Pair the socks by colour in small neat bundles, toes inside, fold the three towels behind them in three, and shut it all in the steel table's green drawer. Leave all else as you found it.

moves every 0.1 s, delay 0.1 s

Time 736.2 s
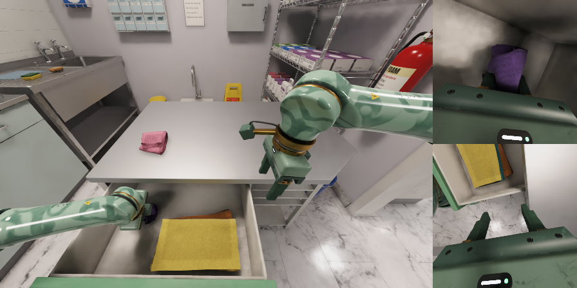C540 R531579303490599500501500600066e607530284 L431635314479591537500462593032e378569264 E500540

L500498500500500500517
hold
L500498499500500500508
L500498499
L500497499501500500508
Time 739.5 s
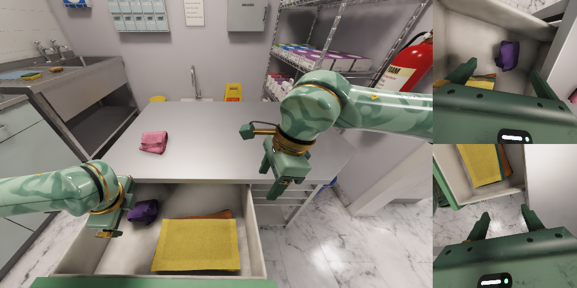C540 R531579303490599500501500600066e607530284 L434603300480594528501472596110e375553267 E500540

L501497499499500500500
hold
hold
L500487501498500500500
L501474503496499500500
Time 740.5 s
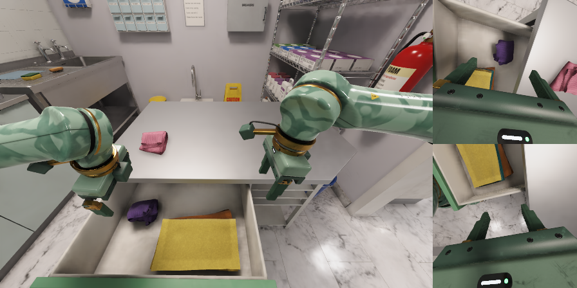C540 R531579303490599500501500600066e607530284 L435584305479597516500484599110e378540273 E500540

L500478539496500500500
L500483544497500500500
L500488546497500500500
L499493546497500500500
L499497546497500501500
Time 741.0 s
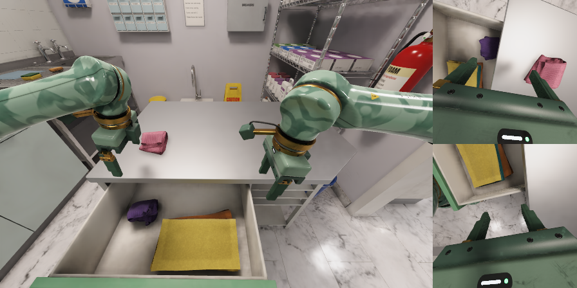C540 R531579303490599500501500600066e607530284 L435574327480598508500492600110e387534281 E500540

L499501547497500501500
L499502548498500500500e532511523
L498503547498500500500e535512522
L498504543498500500500e538510521
L499506535499500501500
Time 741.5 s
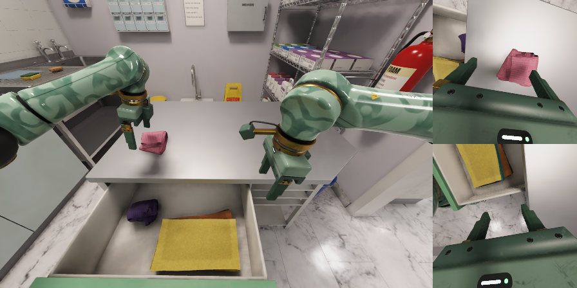C540 R531579302490599500501500600066e607530284 L435574351480598501500499600110e403537292 E500540

L500510526499500501500
L500516518
L499519511
L499514505
hold
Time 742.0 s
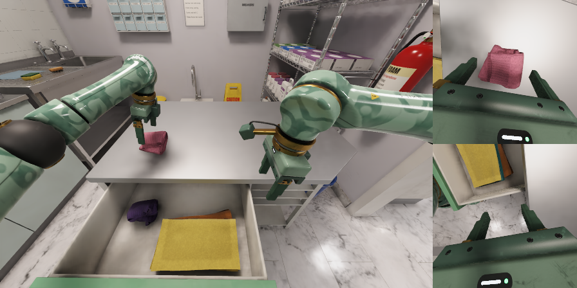C540 R531579303490599500501500600066e607530284 L435581362480598499500501600110e416542298 E500540

hold
hold
L501507500
L502514500
L502518499
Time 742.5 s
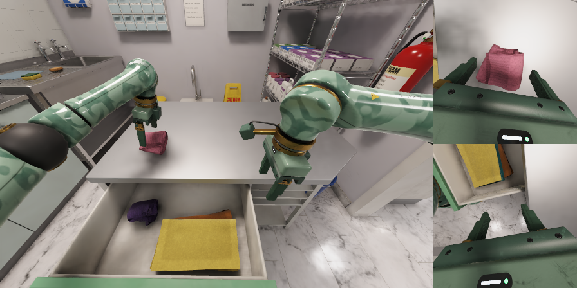C540 R531579303490599500501500600066e607530284 L435584363479598500500500600110e416543298 E500540

L503518499
L502518499
L502516500
L501510499
hold
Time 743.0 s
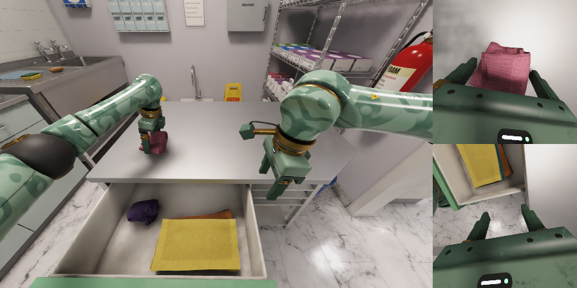C540 R531579303490599500501500600066e607530284 L436593363479598500500500600110e417549298 E500540

L500500499
hold
hold
L500499500501500500497
hold
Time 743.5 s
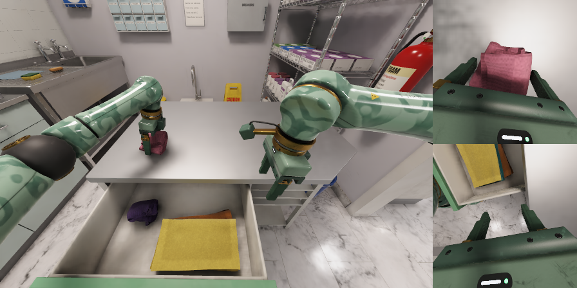C540 R531579303490599500501500600066e607530284 L436593363479598500500500600110e417550298 E500540

L500499499500500500500
L500499499500500500497
hold
hold
L500500499500500500497
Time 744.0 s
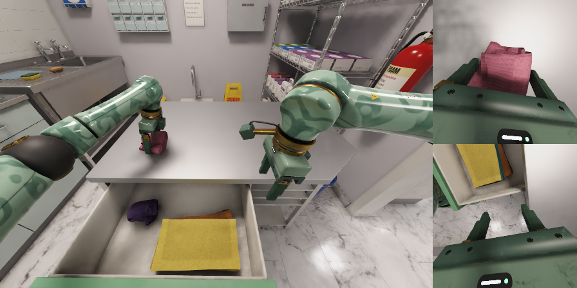C540 R531579303490599500501500600066e607530284 L436593363479598501500499600104e416550298 E500540

hold
L500499499500500500497
L500499500
L500499500500500500497
hold
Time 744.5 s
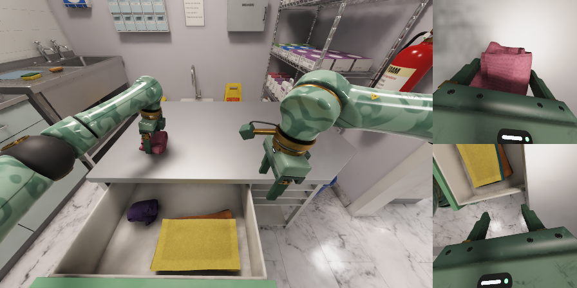C540 R531579303490599500501500600066e607530284 L436593363479598500500500600095e416550298 E500540

L500499499500500500497
hold
hold
L500499500500500500497
hold
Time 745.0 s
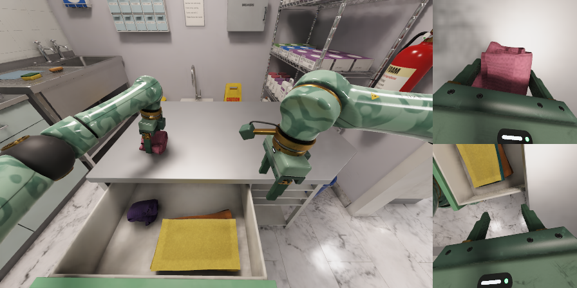C540 R531579303490599500501500600066e607530284 L436593363479598500500500600089e416550298 E500540

L500500499500500500497
L500500499
hold
hold
L500499499500500500497
hold
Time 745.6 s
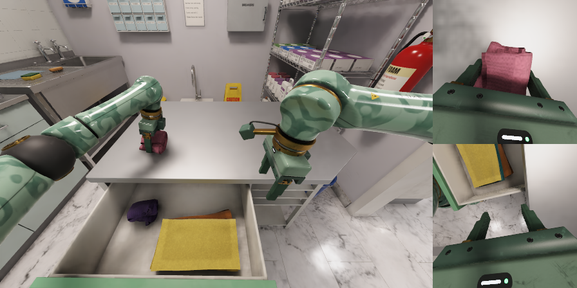C540 R531579303490599500501500600066e607530284 L436593363479598500500500600086e417550298 E500540

L500499500500500500497
hold
L500499499500500500497
hold
hold
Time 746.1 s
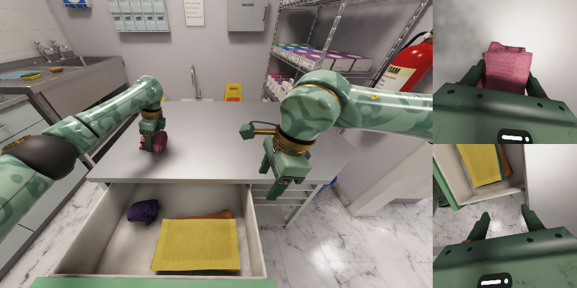C540 R531579303490599500501500600066e607530284 L436593363479598500500500600077e417550298 E500540

L500500500500500500497
hold
L500499499500500500497
L500499499
L500499499501500500497
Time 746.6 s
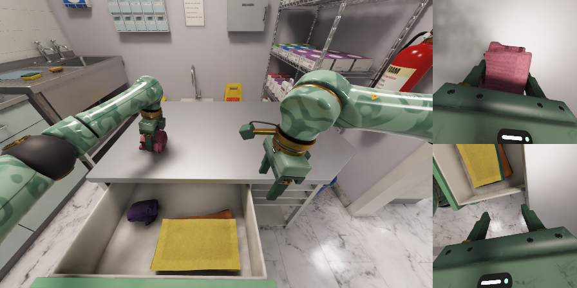C540 R531579303490599500501500600066e607530284 L436593363479598500500500600072e417550298 E500540

hold
L500499500500500500500
L500500500500500500497
hold
L500499499500500500497
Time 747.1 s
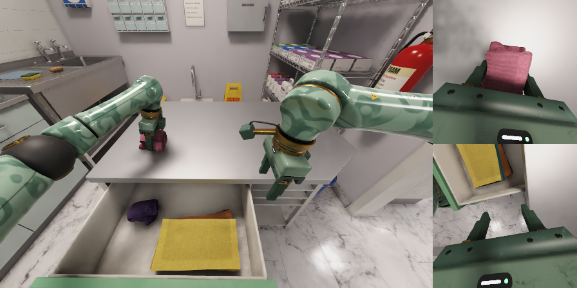C540 R531579303490599500501500600066e607530284 L436593363479598500500500600066e416550298 E500540

L500499499
L500499499500500500497
hold
hold
L500500500500500500497
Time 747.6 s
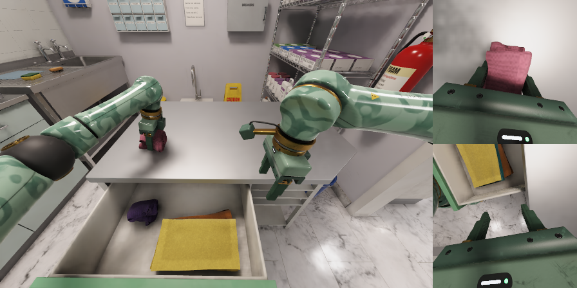C540 R531579303490599500501500600066e607530284 L436593363479598500500500600060e416550298 E500540

hold
L500499499500500500497
L500499499
L500499499500500500497
hold
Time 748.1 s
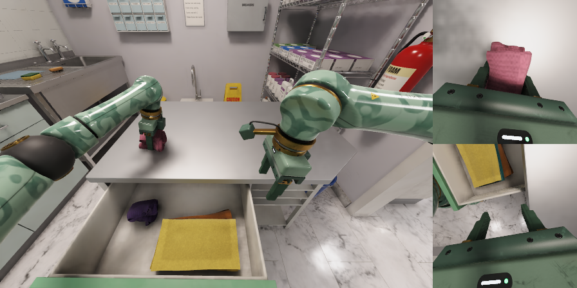C540 R531579303490599500501500600066e607530284 L436593363479598500500500600055e416550298 E500540

L500499500500500500497
hold
L500500499500500500497
L500500499
L500500499500500500497
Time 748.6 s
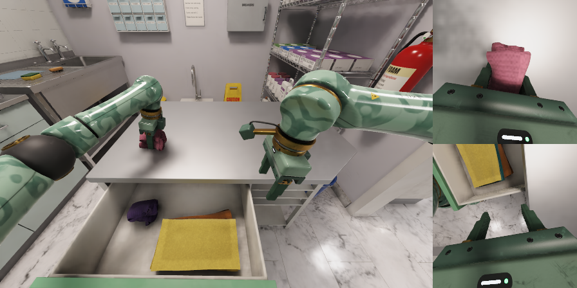C540 R531579303490599500501500600066e607530284 L436593363479598500500500600047e416550298 E500540

hold
L500499499500500500497
hold
L500499500500500500497
L500500500
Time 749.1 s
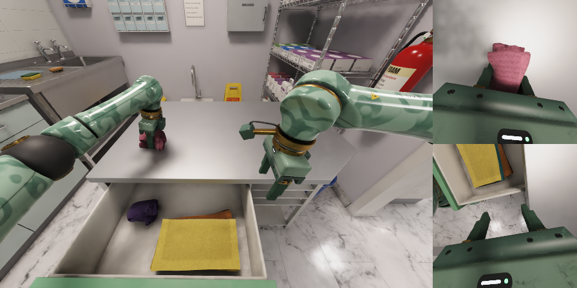C540 R531579303490599500501500600066e607530284 L436593363479598500500500600042e416550298 E500540

hold
hold
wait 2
L500499499500500500497
hold
L500500499500500500497
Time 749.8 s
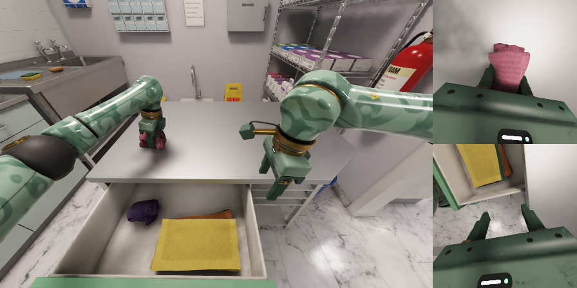C540 R531579303490599500501500600066e607530284 L436593363479598500500500600037e417550298 E500540

hold
L500500500500500500497
hold
hold
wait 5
L499491498
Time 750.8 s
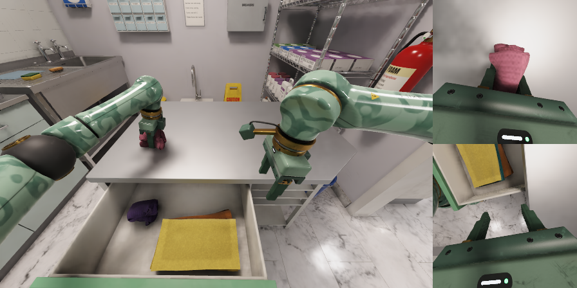C540 R531579303490599500501500600066e607530284 L436593363479598500500500600033e417550298 E500540

L499482496
L498478493
L498480489
L498483483
L498487477
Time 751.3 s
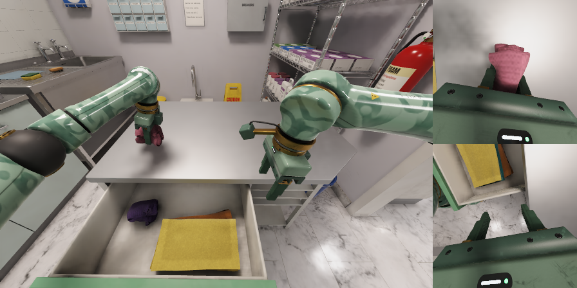C540 R531579303490599500501500600066e607530284 L436586360479598500500500600033e413546297 E500540

L498491472
L498494471
L498497473
L499498478
L499499487
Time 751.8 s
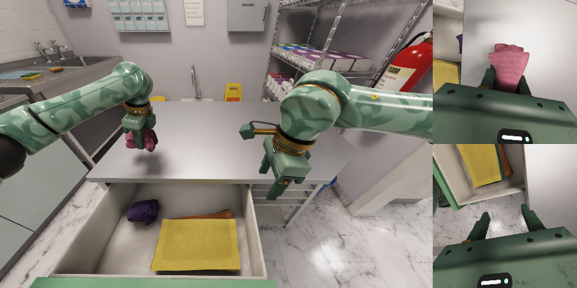C540 R531579303490599500501500600066e607530284 L434582347479598501500499600033e401542292 E500540

L500499495
hold
hold
hold
hold
hold
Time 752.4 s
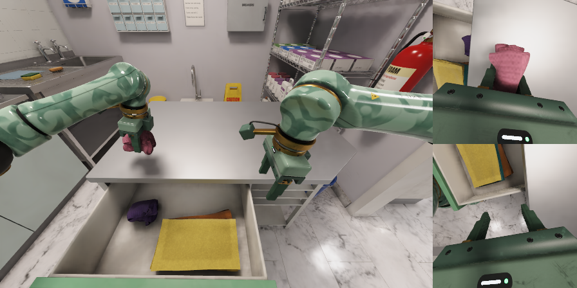C540 R531579303490599500501500600066e607530284 L434582344479598500500500600033e399541290 E500540

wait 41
L499499490
L499499479
L498499469499500500500
L499500463
L499501461498500500500
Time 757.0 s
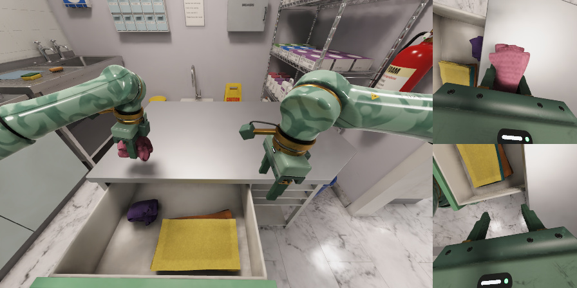C540 R531579303490599500501500600066e607530284 L434582335479598500500500600033e394540287 E500540

L498501461e482498485
L498501462498500499500
L498501463498500499500
L498501464498500500500
L498503465498500500500
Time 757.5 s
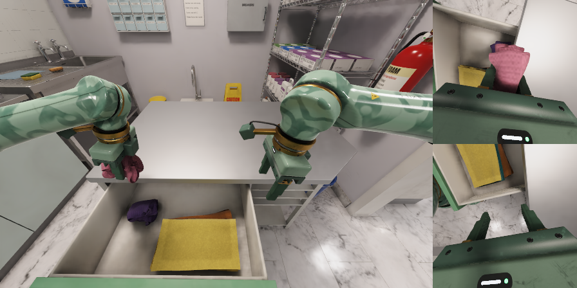C540 R531579303490599500501500600066e607530284 L433583315480598498501502600033e384538279 E500540

L498507465497500500500
L497512464
L497518465497500500500
L497523468
L498526474498500500500
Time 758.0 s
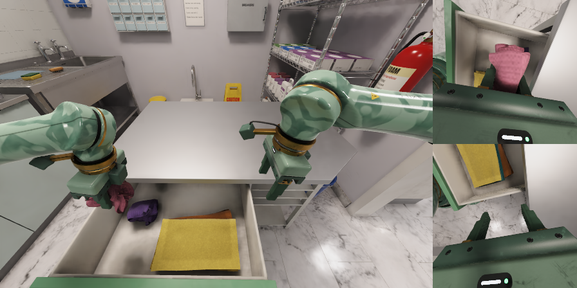C540 R531579303490599500501500600066e607530284 L432589298480598495501506600033e377539272 E500540

L498527479
L499530482e496522492
L499533484
L499535487
L499536490
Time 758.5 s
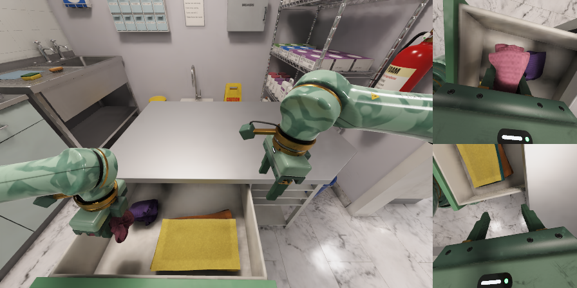C540 R531579303490599500501500600066e607530284 L431605288479598494501507600033e374549267 E500540

L499536492
L499535494501500500500
L500533495502500500500
L500529496503500500500
L500523497
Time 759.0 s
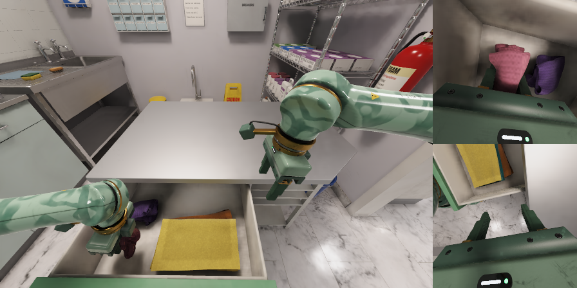C540 R531579303490599500501500600066e607530284 L430624284479598495501505600033e374560263 E500540

L500517498
L500509499
L500503500
hold
hold
hold
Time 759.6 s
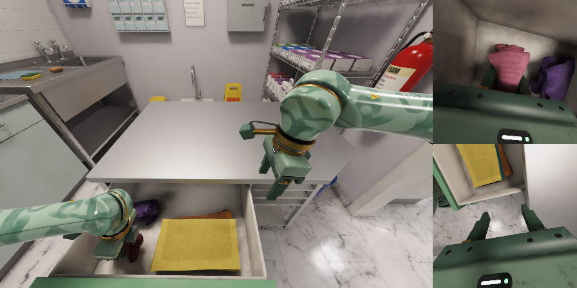C540 R531579303490599500501500600066e607530284 L430630284479598496501504600033e375564262 E500540

L500502499
L500504499
L500505499
L500505499
L501506499501500500500
L501506499
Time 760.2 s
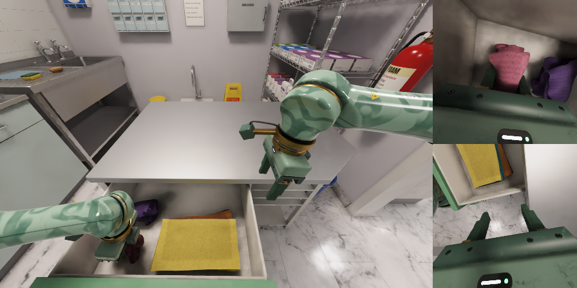C540 R531579303490599500501500600066e607530284 L430632284479598496501504600033e375565262 E500540

L500505500
L500505500
L500505499
L500506499
L500505500
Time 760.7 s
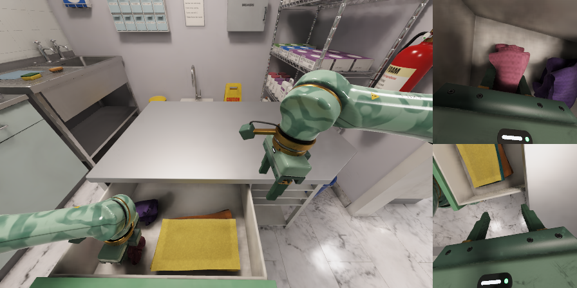C540 R531579303490599500501500600066e607530284 L430636284479598497501503600033e375567261 E500540

L501505500
L501505499
L500504499500499500500
hold
L500500500
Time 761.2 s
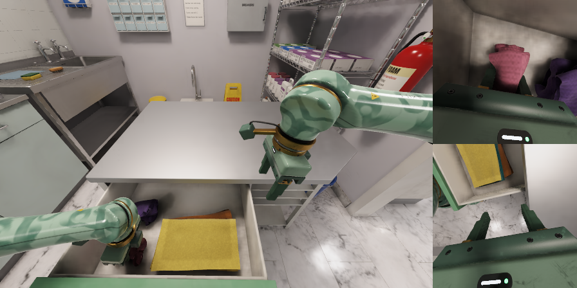C540 R531579303490599500501500600066e607530284 L430639284479598497500503600033e376568261 E500540

hold
hold
L500500500500500500508
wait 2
L500499499
L500499499500500500509
